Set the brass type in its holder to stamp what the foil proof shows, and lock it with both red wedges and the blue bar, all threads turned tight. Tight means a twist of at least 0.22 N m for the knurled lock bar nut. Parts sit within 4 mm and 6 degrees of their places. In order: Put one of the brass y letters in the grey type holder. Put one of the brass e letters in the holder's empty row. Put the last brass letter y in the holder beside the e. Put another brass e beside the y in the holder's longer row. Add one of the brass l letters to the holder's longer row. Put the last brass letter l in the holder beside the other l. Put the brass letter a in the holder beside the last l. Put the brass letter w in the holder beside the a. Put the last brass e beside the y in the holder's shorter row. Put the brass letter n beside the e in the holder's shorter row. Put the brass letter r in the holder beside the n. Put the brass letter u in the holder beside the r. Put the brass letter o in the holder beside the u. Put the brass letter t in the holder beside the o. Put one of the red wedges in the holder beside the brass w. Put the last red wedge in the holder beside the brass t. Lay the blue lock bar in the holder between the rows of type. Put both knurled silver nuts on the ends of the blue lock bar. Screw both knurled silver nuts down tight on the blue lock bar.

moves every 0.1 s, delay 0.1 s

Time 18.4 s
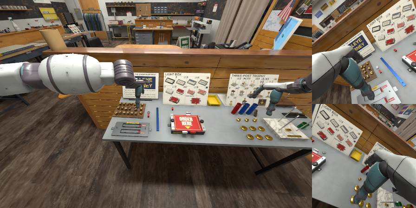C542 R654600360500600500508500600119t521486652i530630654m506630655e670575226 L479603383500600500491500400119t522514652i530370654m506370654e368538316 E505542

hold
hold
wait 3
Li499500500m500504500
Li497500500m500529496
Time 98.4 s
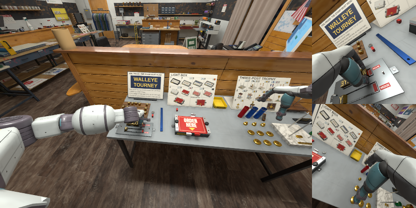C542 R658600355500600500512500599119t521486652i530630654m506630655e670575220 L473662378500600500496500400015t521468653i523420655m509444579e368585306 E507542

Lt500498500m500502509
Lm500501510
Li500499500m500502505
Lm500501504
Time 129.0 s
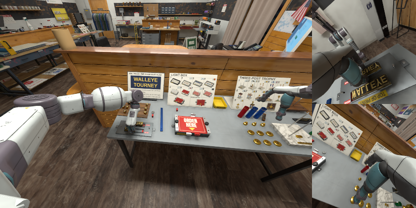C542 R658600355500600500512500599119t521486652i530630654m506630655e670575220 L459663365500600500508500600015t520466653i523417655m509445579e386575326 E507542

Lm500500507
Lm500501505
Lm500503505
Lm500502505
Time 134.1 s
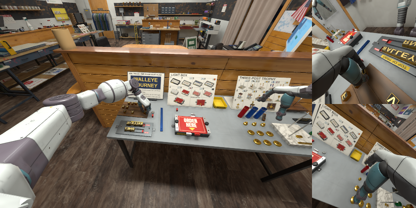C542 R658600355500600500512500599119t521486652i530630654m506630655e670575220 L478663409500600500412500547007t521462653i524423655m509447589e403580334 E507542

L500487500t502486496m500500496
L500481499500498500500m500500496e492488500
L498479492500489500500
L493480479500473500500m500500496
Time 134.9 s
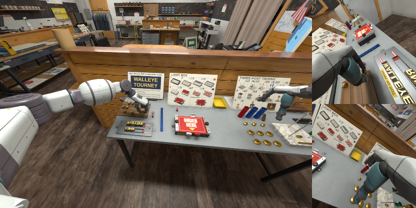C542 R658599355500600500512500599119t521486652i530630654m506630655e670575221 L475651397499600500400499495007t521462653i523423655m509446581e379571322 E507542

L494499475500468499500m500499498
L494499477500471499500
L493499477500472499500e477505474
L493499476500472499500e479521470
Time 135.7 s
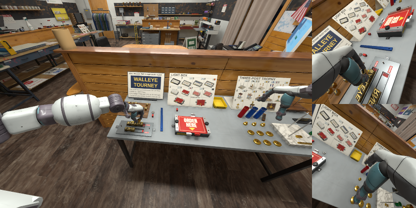C542 R658600356500600500512500599119t521486652i530630654m506630655e670575221 L469651378500600500439500421008t521462653i523423655m509445578e357573300 E507542

L493506472500464500500
L492508475501466501500
L493512479501471501500e505517499
L496514487500483501500
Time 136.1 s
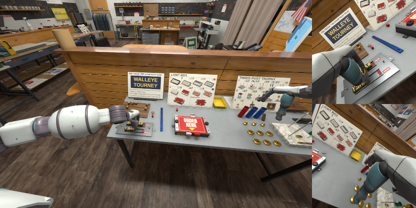C542 R658600356500600500512500599119t521486652i530630654m506630655e670575221 L465654367501600500483501401008t521462653i523423655m509445578e355580295 E507542

L499514495
L500510499
L500507500
L500503500500500501500
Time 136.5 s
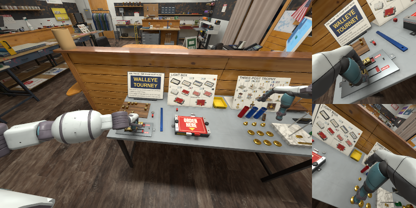C542 R658600355500600500512500599119t521486652i530630654m506630655e670575220 L465658365501600500493500400008t521462653i523423655m509445578e357583294 E507542

hold
hold
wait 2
L499501500500501500500
L499502500500502500500
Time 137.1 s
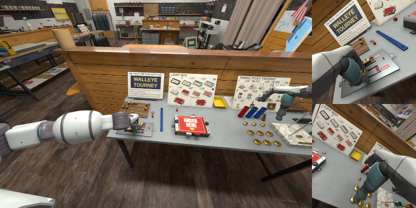C542 R658600355500600500512500599119t521486652i530630654m506630655e670575220 L465659365500600500493500400008t521462653i523423655m509445578e357583295 E507542

L499504500
L500505500
L500505500
L499505500
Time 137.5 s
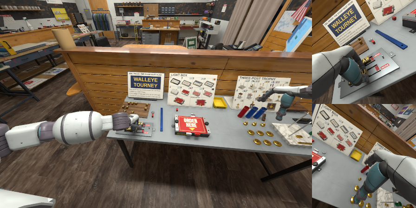C542 R658600355500600500512500599119t521486652i530630654m506630655e670575220 L464661365500600500491500400008t521461653i523423655m509445578e357584294 E507542

L498504500
L498502500
L498501500
L498501500
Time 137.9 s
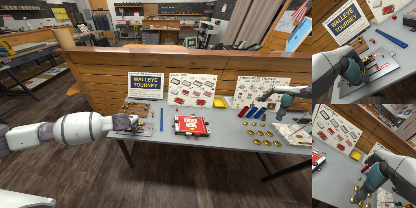C542 R658600355500600500512500599119t521486652i530630654m506630655e670575220 L464662365500600500491500400008t521461653i523423655m509445578e357584294 E507542

hold
L499501500t501491498i501510498
Lt500497499i500503499
Lt500501500i500499500
hold
Lt500501500i500499500
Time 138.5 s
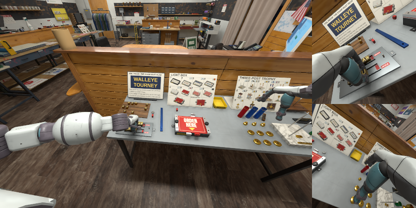C542 R658600355500600500512500599119t521486652i530630654m506630655e670575220 L463662365500600500491500400010t521463653i523421655m509445578e356584294 E507542

Lt500501500i500499500
Lt500503500i500497500
Lt500503500
Lt500502500i499497500
Lm500500502
Lm500501507
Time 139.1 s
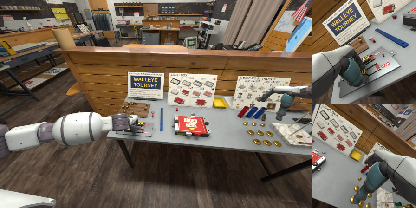C542 R658600355500600500512500599119t521486652i530630654m506630655e670575220 L463662365500600500491500400015t521466653i523417655m509445578e356584293 E507542

hold
Lm500500507
Lm500500503
Lm500500503
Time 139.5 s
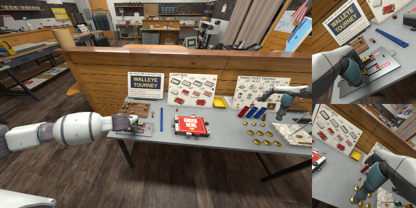C542 R658600355500600500512500599119t521486652i530630654m506630655e670575220 L463662365500600500491500400015t521466653i523417655m509445586e357584293 E507542

L500499500m499500503
L500494500
L500488502m500500503
L499482508500497500500m500500503
L498480518500493500500
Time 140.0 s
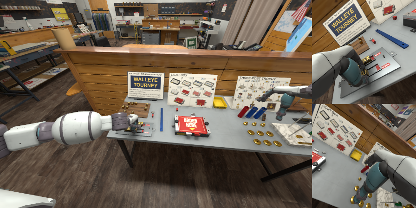C542 R658600355500600500512500599119t521486652i530630654m506630655e670575220 L463660365500600500491500400015t521466653i523417655m508446590e356583293 E507542

L496482539499485500500m500500502e515499521
L493487560499477500500e526504530
L492492571500473500500e534508536
L492496573500472501500e539511537
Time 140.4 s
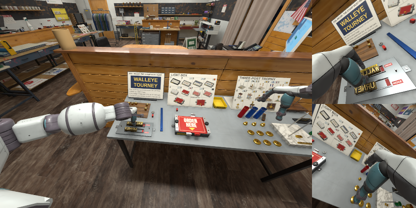C542 R658600356500600500512500599119t521486652i530630654m506630655e670575221 L461653380501600500511500401015t521466653i523417655m509446592e362583301 E507542

L492498573501472501500e543511538
L492498573501472501500e548509537
L491500573501472501500e552508537
L492503570501473502500e556506536
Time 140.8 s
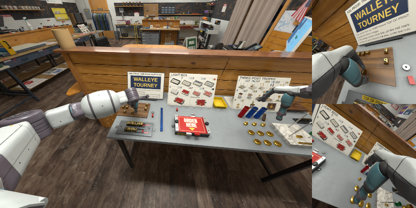C542 R658600355500600499512501599119t521486652i530630654m506630655e670575220 L458652409501600499548498412015t521466653i523417655m509446593e378587316 E507542

L493506561501477502500e553504531
L495506550502481502500e547502525
L496507535502486501500e536501517
L497509522502491501500
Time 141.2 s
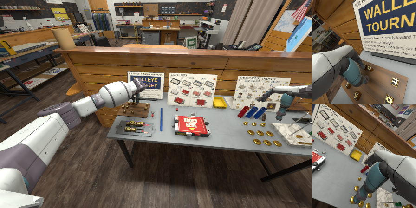C542 R658600355500600500512500599119t521486652i530630654m506630655e670575220 L454653434501600498574498433015t521466653i523417655m509446593e399588328 E507542

L498506512502495501500
L499505504
L500504501
hold
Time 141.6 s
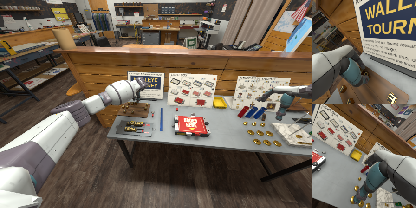C542 R658600355500600500512500599119t521486652i530630654m506630655e670575221 L453656440500600499580499440015t521466653i523417655m509446593e407589332 E507542

hold
hold
L500501500
L500503500
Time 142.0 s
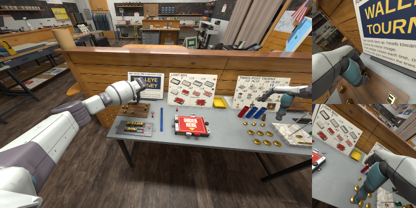C542 R658600355500600500512500599119t521486652i530630654m506630655e670575221 L454657441500600500580500440015t521466653i523417655m509446593e407589332 E507542

L500505500
L501506501
L501506501
L501506501
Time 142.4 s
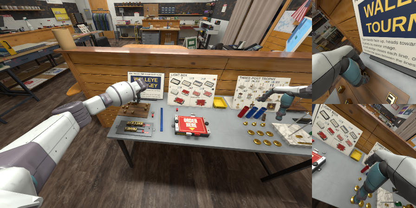C542 R658600355500600500512500599119t521486652i530630654m506630655e670575221 L454659441500600500580500440015t521466653i523417655m509446593e408590332 E507542

L500506500
L499506500
L499506500
L500506500
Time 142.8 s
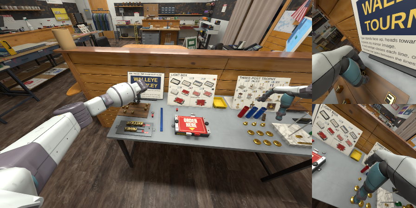C542 R658600355500600500512500599119t521486652i530630654m506630655e670575221 L454661441500600500580500440015t521466653i523417655m509446593e408591332 E507542

L500504500
L500502500
hold
hold
Lt500498501i500504500
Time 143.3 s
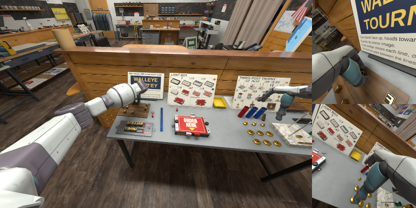C542 R658600355500600500512500599119t521486652i530630654m506630655e670575221 L454663441500600500580500440015t521466653i523417655m509446593e409592331 E507542

Lt500496501i501506500
Lt500496500i501506500
Lt500494500i501507500
Lt500497499i500503499
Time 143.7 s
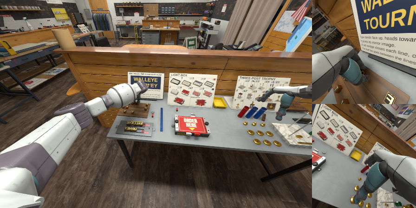C542 R658600355500600500512500599119t521486652i530630654m506630655e670575221 L454663441500600500580500440010t521463654i523421655m509446593e409592331 E507542

Lt501492498i501508498m500500498
Lt501487496i502513496m500501496
Lt501485495i502515495
L500498500m500500496
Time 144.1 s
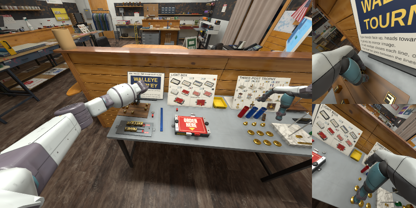C542 R658600355500600500512500599119t521486652i530630654m506630655e670575220 L454663441500600500580500440007t521462653i523422655m509446590e409592331 E507542

L500494500t502485496i503515495m500500496
L500487499m500500496
L501481496500501500500i502514496m500500496
L503478486500506500500e480491496
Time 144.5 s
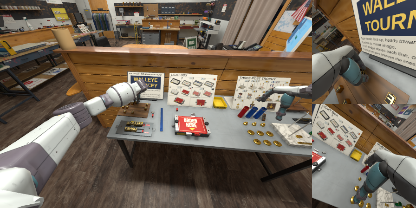C542 R658600355500600500512500599119t521486652i530630654m506630655e670575220 L454659441500600500580500440007t520462653i524423655m509446585e408591331 E507542

L508481464500514500500m500500496e461493485
L510486445500521500500e448496475
L512491435499524500500t503485496m500500497e447498470
L513495433499525499500m500499498e451497470
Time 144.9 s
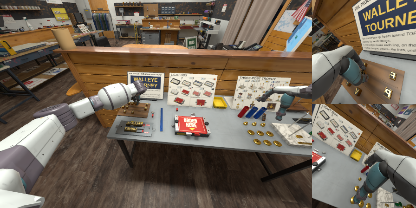C542 R658600355500600500512500599119t521486652i530630654m506630655e670575220 L457652425499600501565501424007t520462653i523423655m509446581e394589326 E507542

L514498433498525499500e455495470
L514500433498526499500e459494470
L515501433498526499500m500499499e463493471
L514503432499526499500e466493471
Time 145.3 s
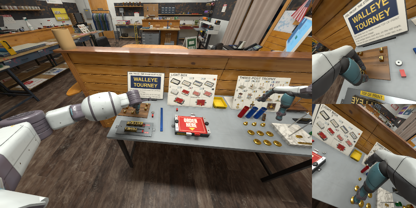C542 R658600355500600500512500599119t521486652i530630654m506630655e670575220 L463651398499600501535501406007t521462653i523423655m509445580e376587313 E507542

L514505432499526499500e469493472
L513506437498524499500e474493474
L511509448498520499500e481496479
L508512463499514499500e487499485
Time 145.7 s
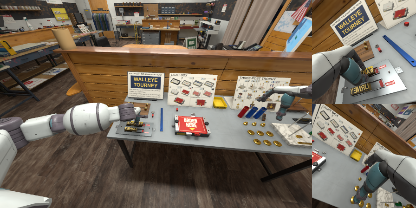C542 R658600356500600500512500599119t521486652i530630654m506630655e670575221 L469653372500600501501501400008t521462653i523423655m509444579e364585303 E507542

L504515479499508500500
L502513493
L500508500
L500506500499500499500
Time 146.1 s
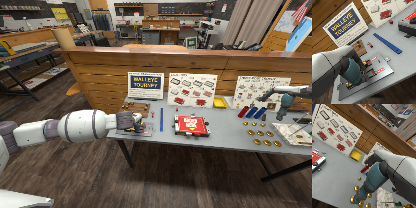C542 R658599355500600500512500599119t521486652i530630654m506630655e670575220 L470658364499600501491501400008t521462653i523423655m509444579e360585298 E507542

hold
hold
hold
hold
hold
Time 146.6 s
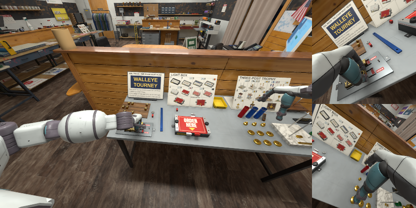C542 R658600355500600500512500599119t521486652i530630654m506630655e670575220 L470659364500600500491500400008t521462653i523423655m509444579e360585298 E507542

L501501501
L501502501
L500503500t504485496
L500504500
L500505500
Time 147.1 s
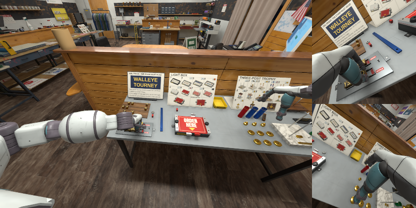C542 R658600355500600500512500599119t521486652i530630654m506630655e670575220 L470660364500600500491500400008t521462653i523423655m509444579e360586298 E507542

L499505500
L498504500
L498502500
L498501500
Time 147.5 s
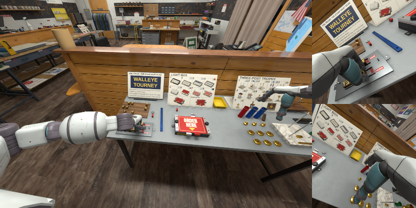C542 R658600355500600500512500599119t521486652i530630654m506630655e670575220 L470661364500600500491500400008t522462653i523423655m509444579e360586297 E507542

L498501500
hold
Lt502491498i501509498
Lt500498500i500502500
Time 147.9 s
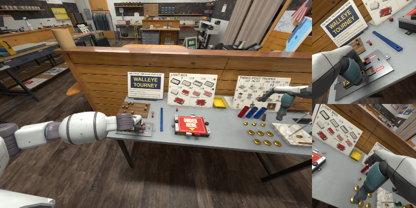C542 R658600355500600500512500599119t521486652i530630654m506630655e670575220 L470662364500600500491500400008t522462653i523423655m509444579e360586297 E507542

Lt500501500i500499500
hold
Lt500501500i500499500
Li500499500
Lt500504500i499496500
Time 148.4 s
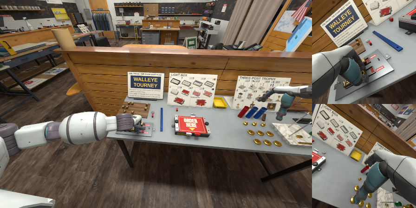C542 R658600355500600500512500599119t521486652i530630654m506630655e670575220 L470662364500600500491500400011t521464653i523421655m509444579e360586297 E507542

Li499496499
Lm500500501
Lt500501500i500499500m500501507
Lm500500507
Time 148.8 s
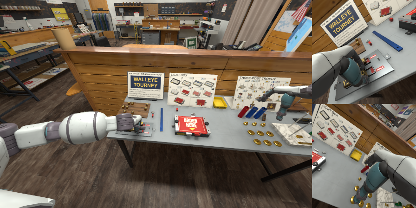C542 R658600355500600500512500599119t521486652i530630654m506630655e670575220 L470662364500600500491500400017t521467653i523417655m509444579e360586297 E507542

Lt500499500m500500507
Lm500499505
Lm500500503
Lm500500503
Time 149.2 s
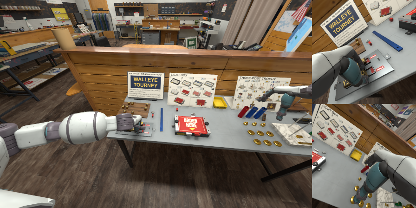C542 R658600355500600500512500599119t521486652i530630654m506630655e670575220 L470662364500600500491500400016t521467653i523417655m509445588e360586297 E507542

L500498500m499500503
L500494500
L498487502m500500502
L495481507m500501502
L487479517
